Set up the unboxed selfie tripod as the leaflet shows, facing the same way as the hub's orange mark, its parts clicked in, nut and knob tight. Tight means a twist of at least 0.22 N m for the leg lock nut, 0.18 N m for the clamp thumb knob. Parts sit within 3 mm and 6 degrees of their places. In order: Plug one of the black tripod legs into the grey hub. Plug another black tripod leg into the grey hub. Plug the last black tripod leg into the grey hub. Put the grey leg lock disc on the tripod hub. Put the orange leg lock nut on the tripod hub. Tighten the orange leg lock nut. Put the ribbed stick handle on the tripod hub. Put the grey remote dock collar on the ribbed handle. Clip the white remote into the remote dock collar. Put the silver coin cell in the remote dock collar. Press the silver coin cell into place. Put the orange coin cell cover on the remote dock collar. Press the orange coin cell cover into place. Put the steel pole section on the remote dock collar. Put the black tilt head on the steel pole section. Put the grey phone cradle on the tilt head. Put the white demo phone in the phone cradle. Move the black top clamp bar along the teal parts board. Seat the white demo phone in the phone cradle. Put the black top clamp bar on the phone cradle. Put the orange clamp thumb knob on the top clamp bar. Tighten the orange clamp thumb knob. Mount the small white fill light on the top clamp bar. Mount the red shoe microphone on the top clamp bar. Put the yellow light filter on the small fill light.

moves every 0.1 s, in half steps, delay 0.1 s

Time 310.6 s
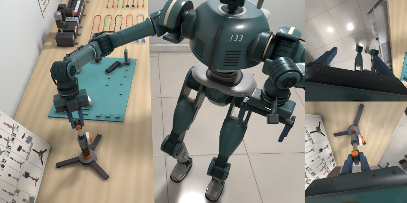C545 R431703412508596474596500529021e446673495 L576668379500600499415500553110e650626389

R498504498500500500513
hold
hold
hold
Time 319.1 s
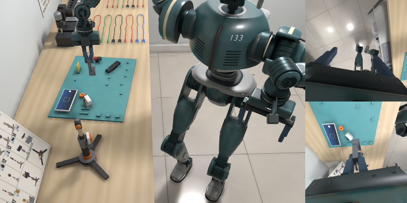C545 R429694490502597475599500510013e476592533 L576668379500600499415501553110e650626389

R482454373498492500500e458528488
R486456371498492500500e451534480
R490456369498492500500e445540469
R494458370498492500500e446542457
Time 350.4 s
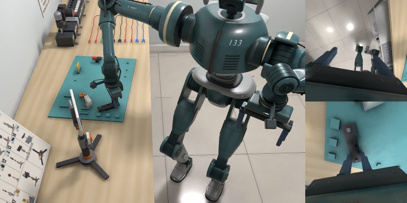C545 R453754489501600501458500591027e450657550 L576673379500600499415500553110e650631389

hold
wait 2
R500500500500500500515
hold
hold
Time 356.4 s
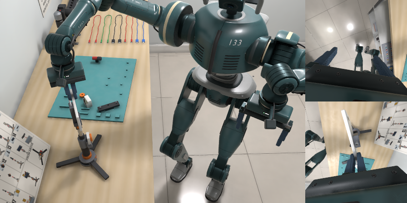C545 R430679424500600500406500466008e453621496 L576673379500600499415501553110e650631389

R502500494
R502502496
hold
hold
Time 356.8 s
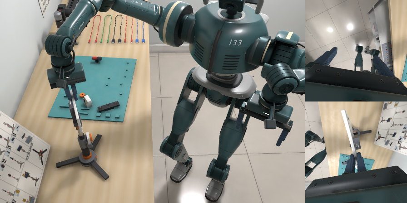C545 R430680423500600500406500466008e454621494 L576673379500600499415501553110e650631389

R500502500
hold
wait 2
R500500502500500500520
hold
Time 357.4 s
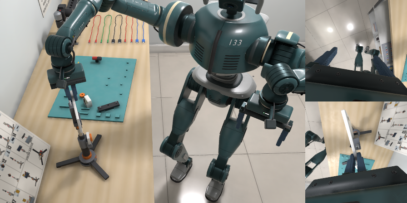C545 R430680423500600500406500466008e454621494 L576673379500600499415500553110e650631389

R500500500
hold
hold
hold
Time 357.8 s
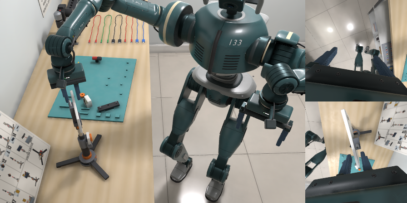C545 R430680423500600500406500466028e454621494 L576673379500600499415500553110e650631389

R500496500
R500486500
R500468502500502500500
R500452508500504500500
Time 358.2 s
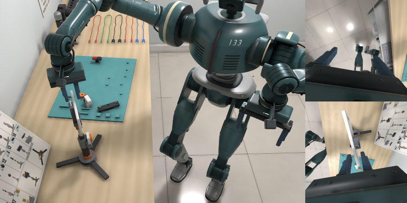C545 R430677423500600500406500466028e454620494 L576673379500600499415500553110e650631389

R501450522500516502514
R504460544500534504500
R505484568498552508500e496484578
R506512588496564510500
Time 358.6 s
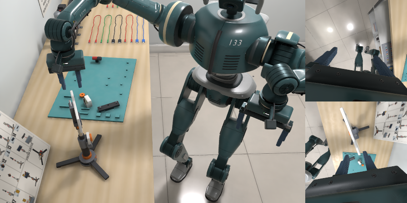C545 R431669429498600499402498483042e455616499 L576673379500600499415500553110e650631389

R510546597491568512500
R512572597489568514500
R512592589487564513500
R512606583483558513500e490558598
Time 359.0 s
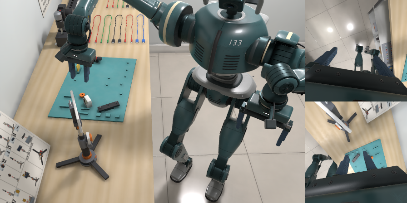C545 R432680450486599496406488532042e454617523 L576673379500600499415500553110e650631389

R513614575481552513500e488578592
R513618571481548513500e490594586
R511612561481542511500
R512596545484534509500e502572548
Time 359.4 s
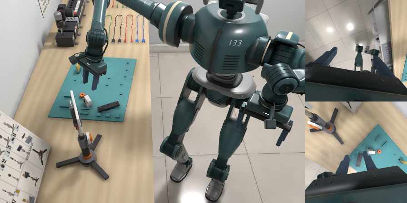C545 R434705466474596490426487566042e452634543 L576673379500600499415500553110e650631389

R510588537486528509500e509508522
R506596542483530511500e509486512
R508612550479532511500
R510614548480530509500
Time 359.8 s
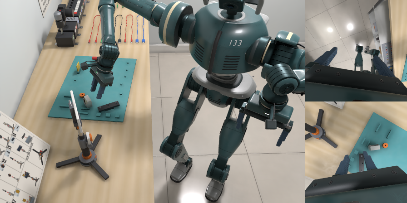C545 R436728476462591483447493584042e453642551 L576673379500600499415500553110e650631389

R510604539482526507500
R507578524488518505500
R503548514494508504500
R500522506
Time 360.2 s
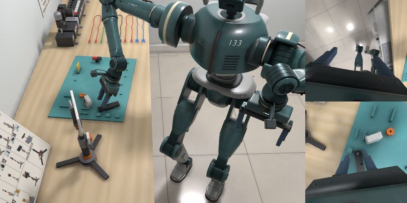C545 R437745482456588480458500591042e451651552 L576673379500600499415500553110e650631389

hold
R498502500
hold
R500500500
hold
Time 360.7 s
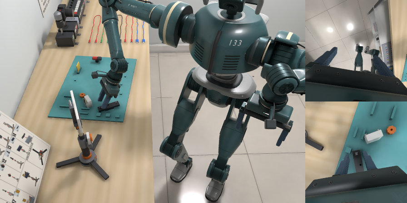C545 R437747482456587480458500591042e451653552 L576673379500600499415500553110e650631389

hold
R500502500
R498510500500502502500
R498520500
R498530500
R500534500
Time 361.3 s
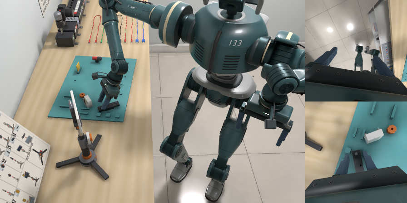C545 R437749482455587480459500591042e451656552 L576673379500600499415500553110e650631389

R500528500
R500516500
hold
R500502500
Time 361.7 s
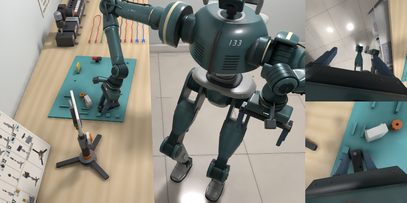C545 R437754482455587480459500591042e451662552 L576673379500600499415500553110e650631389

R500500500498502500460
R500500500498502500460
R500500500500500500461
hold
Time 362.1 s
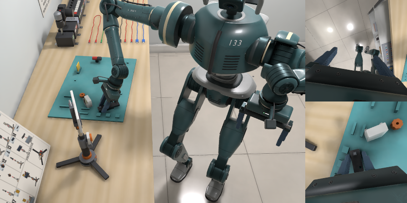C545 R437755482455587480460500592030e451662552 L576673379500600499415500553110e650631389

hold
hold
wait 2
R498490500
R498476498
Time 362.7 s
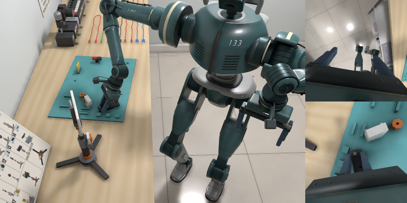C545 R437755482455587480460500592027e451662552 L576673379500600499415500553110e650631389

R491454486500496500500
R481434473502490498500
R466418454504482496500
R453408438504476496500
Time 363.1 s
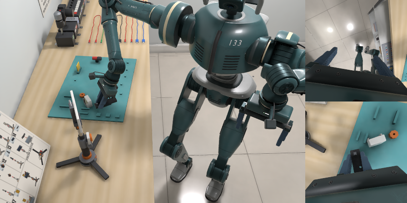C545 R434743478457587479455499589027e451655552 L576673379500600499415501553110e650631389

R445402427506472496500
R446398421506470496500
R450400422504466496500
R456402422504464496500e485626443
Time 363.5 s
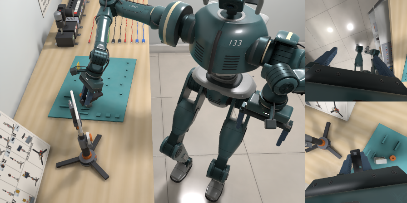C545 R423722462465590474438498578027e451658551 L576673379500600499415500553110e650631389

R464402420504462496500
R470398415504458496500
R480394411502454498500
R490392409502450498500
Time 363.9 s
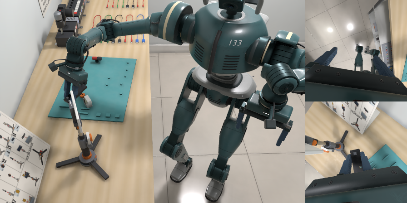C545 R416701445478592468417500556027e446680533 L576673379500600499415501553110e650631389

R506392412498446498500
R524392413496442500500e489444393
R548398418492438502500e494432422
R572406423490436502500e499432436
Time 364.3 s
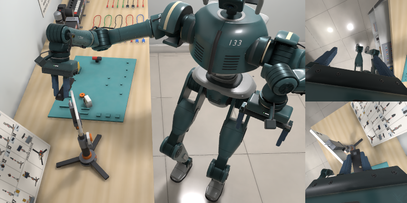C545 R419678426494592461402502518027e443674507 L576673379500600499415501553110e650631389

R591426436486438499500e502450458
R598448450486444499500e503470472
R584478468488456499500e503490486
R561502481492470500500e500502500
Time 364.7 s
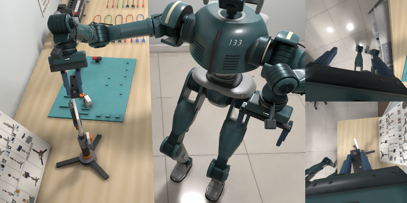C545 R438664414513588454403501474027e443663496 L576673379500600499415501553110e650631389

R532516491496486500500e500512504
R510518496498496500500e500514506
R500512500
hold
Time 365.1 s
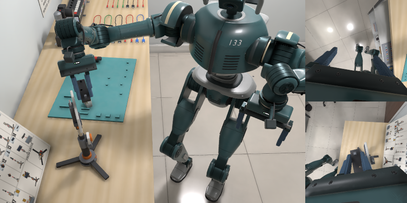C545 R444667412517587454406500465027e443665496 L576673379500600499415500553110e650631389

hold
hold
R500500500
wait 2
R490502494500500498500
R480504489
R467506480500500496500
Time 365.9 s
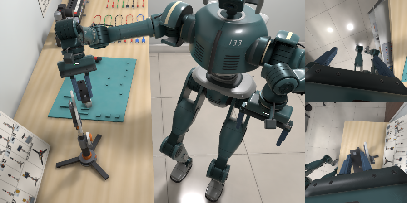C545 R442668411518587454406501465027e443665496 L576673379500600499415500553110e650631389

R459506476500500494500
R465506478
R475506485500502498500
R486502493
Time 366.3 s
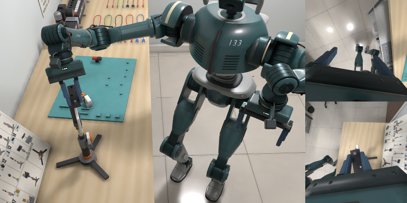C545 R436669407521586454407504465027e444663492 L576673379500600499415501553110e650631389

hold
hold
hold
R500502500
R500504500
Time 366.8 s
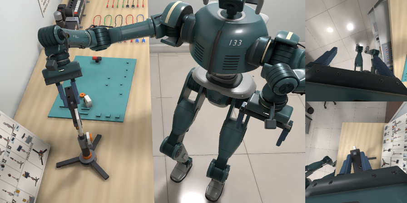C545 R434669407521586454406504466027e445663491 L576673379500600499415500553110e650631389

R498506500
R498506500
R498506500
R500506500
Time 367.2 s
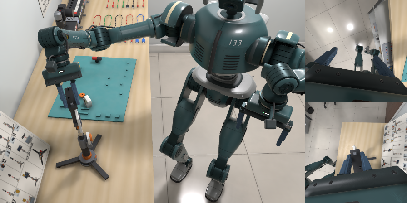C545 R434671407521586454406505466027e445664491 L576673379500600499415500553110e650631389

R500508500
R500510500
R498510500
R498508500
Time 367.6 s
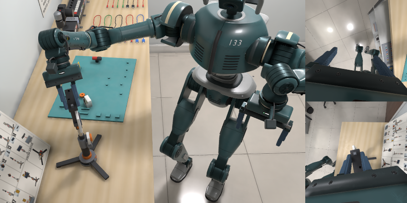C545 R434672406521586454406505466027e445664491 L576673379500600499415500553110e650631389

R498508500
R498506500
R498506500
R498506500
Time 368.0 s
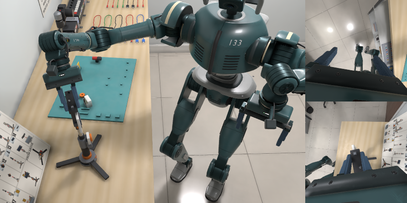C545 R433674406521586454406505466027e445665492 L576673379500600499415500553110e650631389

R500506500
R500506500
R500506500
R500506500
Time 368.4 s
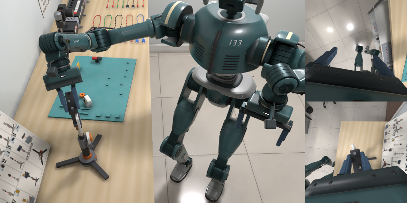C545 R433675406521586454406505466027e445666492 L576673379500600499415500553110e650631389

R500508500
R500508500
R500506500
R500500498
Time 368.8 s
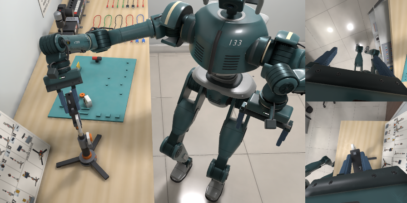C545 R433676406521586454406504466027e444666493 L576673379500600499415500553110e650631389

hold
hold
R500500500
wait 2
R500500500500500500513
hold
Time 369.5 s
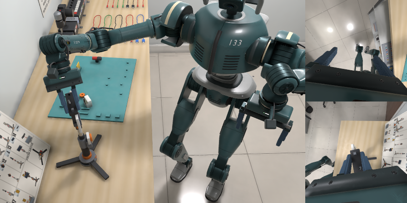C545 R433676406521586454406505466027e444666492 L576673379500600499415500553110e650631389

hold
hold
R500494502
R498486508
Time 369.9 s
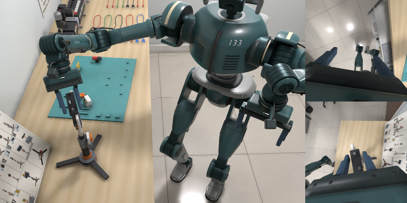C545 R433676406521586454406505466040e444666492 L576673379500600499415500553110e650631389

R493474520502500500500
R486460533504504500500
R485458557510510498500
R486472587520518499500e488476549
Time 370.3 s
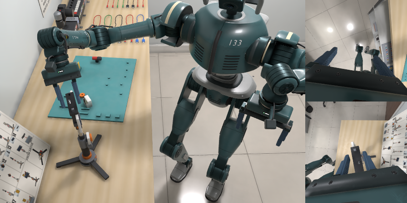C545 R431670412520587455405505468040e443662495 L576673379500600499415500553110e650631389

R489496612526524499500e484474585
R494524628528526499500e487484610
R498548634526524499500
R500566630522522499500
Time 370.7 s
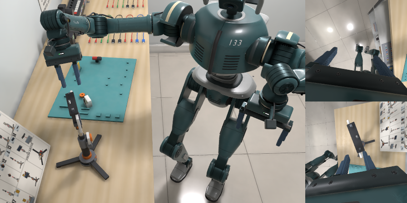C545 R429669433514593467402509484040e441659510 L576673379500600499415500553110e650631389

R498578624520520501500
R493586618518518501500
R489594612518516501500
R483598605516514503500
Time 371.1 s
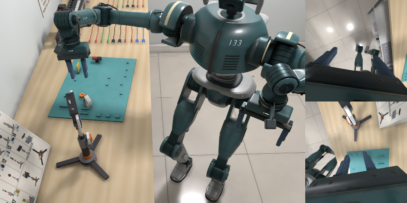C545 R429685459509597479400510501040e444661536 L576673379500600499415500553110e650631389

R477602601514514503500
R472606595514514503500
R468610589512514503500
R464610580512514505500
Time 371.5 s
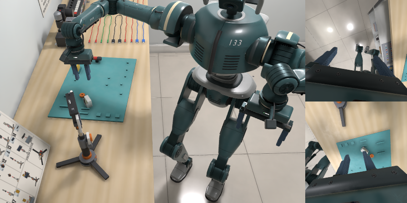C545 R424707481506599489401507512040e453657554 L576673379500600499415500553110e650631389

R458612576512512505500
R455614570510510504500
R457610562508510504500
R464598550508510504500
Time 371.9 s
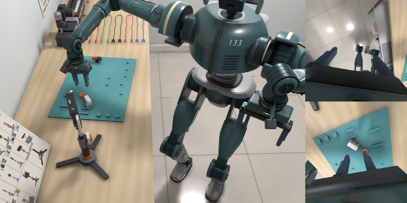C545 R416731497503600496402503522040e455654558 L576673379500600499415500553110e650631389

R474576533
R487546515
R496522506500502500500
R498508502
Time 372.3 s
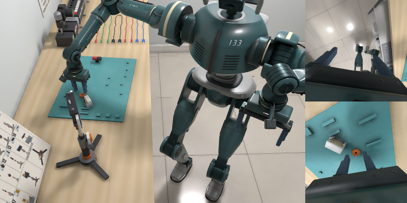C545 R410748505501600500403501526040e453658555 L576673379500600499415500553110e650631389

hold
hold
hold
hold
R502506498502500502500
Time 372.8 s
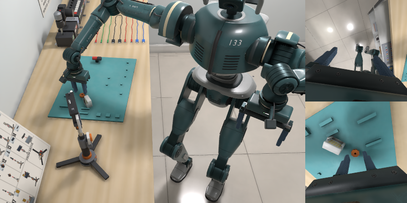C545 R410749505501600500404501527040e453658554 L576673379500600499415500553110e650631389

R504514498
R506520500
R504522500
R502520500
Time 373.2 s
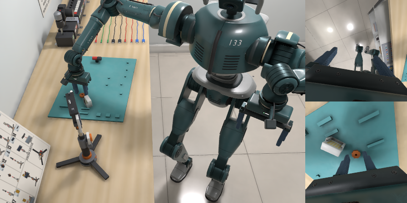C545 R410752505500600501404500527040e452659553 L576673379500600499415500553110e650631389

R500514500
hold
hold
R500500500500498500460
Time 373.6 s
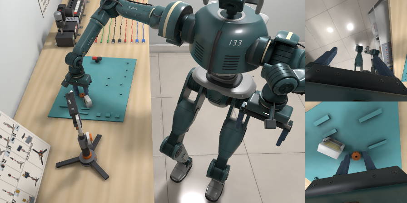C545 R410754505500600501404500527040e452660553 L576673379500600499415500553110e650631389

hold
hold
hold
hold
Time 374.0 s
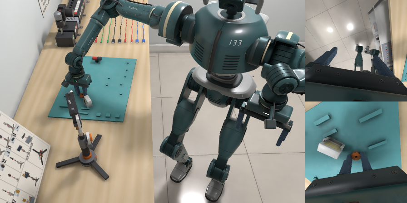C545 R410754505500600501404500526026e452660553 L576673379500600499415500553110e650631389

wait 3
R500490500
R500480498
R497464486492498498500
R493454468482494495500
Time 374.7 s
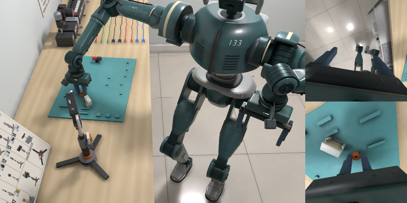C545 R411751505500600500403500526026e452659553 L576673379500600499415500553110e650631389

R491448442466486488500
R488448417455480484500
R485448397445476481500
R485448385443474483500
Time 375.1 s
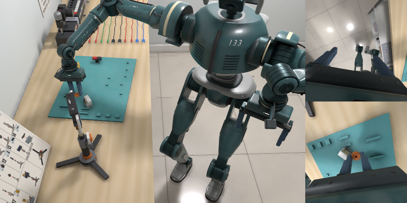C545 R408740491511596474402515513026e452658554 L576673379500600499415500553110e650631389

R486444377443474487500
R488444373444476489500
R490442369448476492500e475540427
R492442369452478496500e478534419
